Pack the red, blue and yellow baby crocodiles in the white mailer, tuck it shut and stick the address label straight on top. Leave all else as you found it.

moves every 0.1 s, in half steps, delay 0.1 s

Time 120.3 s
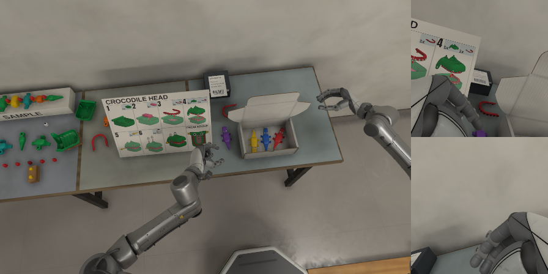C568 R614757392414550505506500600025t515530634i524571636m507571636r489572631e689736281 L507758337572564527535500406021t514476634i517423636m507453580r489456571e421725233

Lt496525501i504476501m497476544r499492539
Lt496528498i504473498m499442548r497452557
Lt497521497i507481497m501444531r499433543
Lm502464509r501443518
Lm501483500r502477500
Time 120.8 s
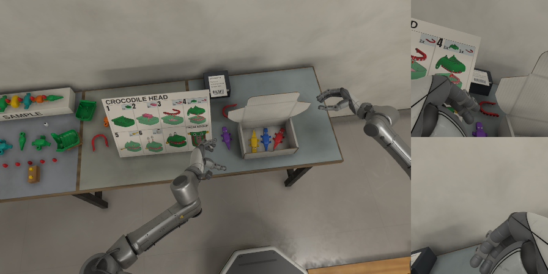C568 R614757392414550505506500600025t515530634i524571636m507571636r489572631e689736281 L507758337572564527535500406098t509508634i523389635m506399635r487404633e421725233

Lr501490498
Lm500494500
L500498500t501496501i500504501m500503500r500501500
L502490508499500503500t501493501i500508501m500508500r500507500
L505480520497502508500t501491500i500510500m500511500r500511500
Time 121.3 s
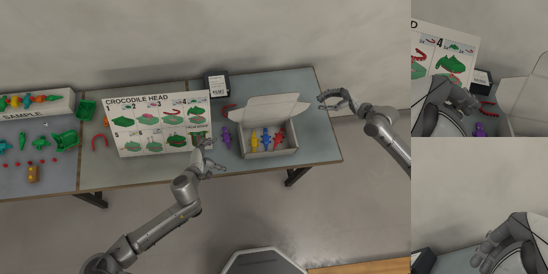C568 R614757392414550505506500600025t515530634i524571636m507571636r489572631e689736281 L507758338572564527535500406101t509508634i525390635m506390635r489390631e421725233

L511464544497502515500t502490500i500510500m500511500r500511500e511448566
L515452564493504522500t502490500i500510500m500511500r500511500
R502498499501498502500 L519446582491506527500t502490500i500510500m500511500r500510500
L521448595491506531500t502489500i500511500m500511500r500510500
R501498497500500500500 L523458603491506536500t502489500i500510500m500510500r500510500
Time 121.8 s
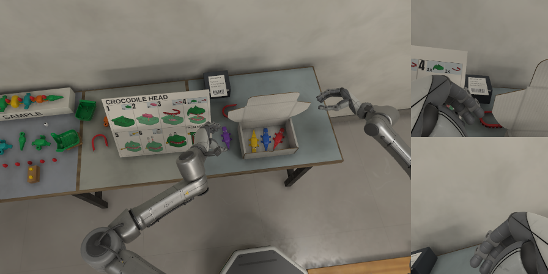C568 R614757392413550505506500600025t515530634i524571636m507571636r489572631e689736281 L510749353561577520532500405068t512492634i525408636m506408635r489408631e425712250

L526470604489506537500t502490500i500511500m500510500r500511500
L525482597490506534500t502490500i500511500m501511500r500511500
L522492588493506530500t502491500i500511500m501511500r500511500e582464586
Re496498504 L515500564496504522500t501491500i500506500m500505500r500505500e567476562
L508502538498500514500t501492500i500506500m500505500r500505500
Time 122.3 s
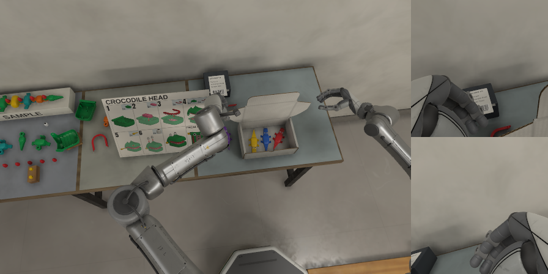C568 R614758392414550505506500600025t515530634i524571636m507571636r489572631e689737281 L515744378538592509525499403035t514476634i525425636m507425635r489425631e443698277

L502498517t500498500
L498504501502500504500t500497500m500503500
L496498497501500502500t500497499i500503499
Lt500500501i500500499
Lt500499500i500499500
R496496497 L501500497
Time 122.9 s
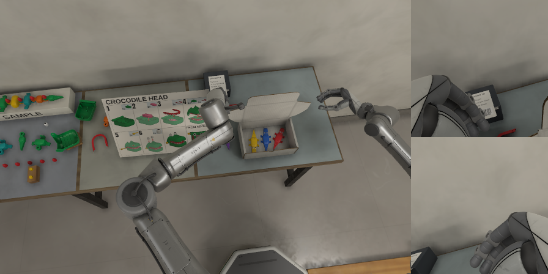C568 R614757392414550505506500600025t515530634i524571636m507571636r489572631e689736281 L515744382533594509525500403024t515470634i525430635m507429635r489428631e449696282

R486496494 L505506497t500499500
R473496491 L513514498
R457498490 L521524498
R446498491 L529532499
R442498491 L531536500
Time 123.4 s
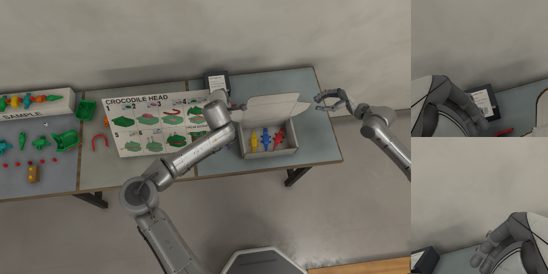C568 R609757391414550505506500600025t515530634i524571636m507571636r489572631e688737281 L518747382533594509525500403025t515470634i525428635m507429635r489428631e450698283

R445498492 L531532500
R453498492 L526526498
R465498493 L519518497
R482496496 L508508498
R492498497 L504500498
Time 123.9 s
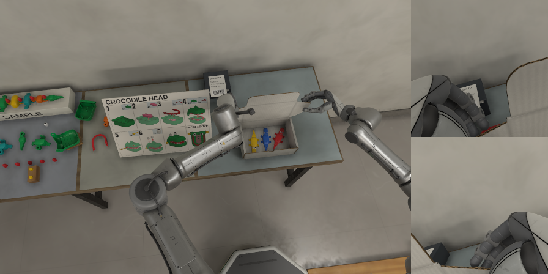C568 R597757390414550505506500600025t515530634i524571636m507571636r489572631e682742283 L525756383533594508525500403025t515470634i525428635m507429635r489428631e455704286

hold
hold
Rt500503500i500497500m500498500r500498500 Lt500498500i500502500m500502500r500502500
Rt501506500i500494500m500494500r500495500 Lt501495500i500505500m500505500r500505500
Lt501495500i500505500m500505500r500505500
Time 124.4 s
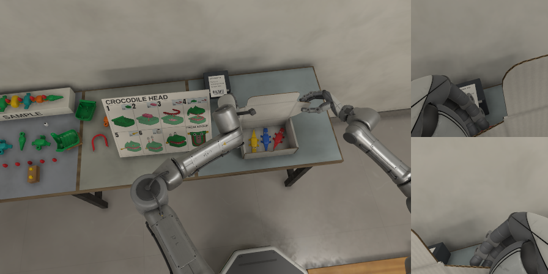C568 R596757390414550505506500600022t515532634i524570636m507570636r489571631e681743283 L526756383533594509525500403023t515469634i525430635m507430635r489429631e456704286

Rt501505500i500494500m500494500r500495500 Lt501495500i500505500m500505500r500505500
Rt501504500i500494500m500494500r500495500 Lt501496500i500505500m500505500r500505500
Rt501504500i500494500m500494500r500495500 Lt501496500i500505500m500505500r500505500
Rt501504500i500494499m500494499r500495500 Lt501496500i500506500m500505500r500505500
R498496496t501504500i500494499m500494499r500495500 Lt501496500i500506500m500505500r500506500
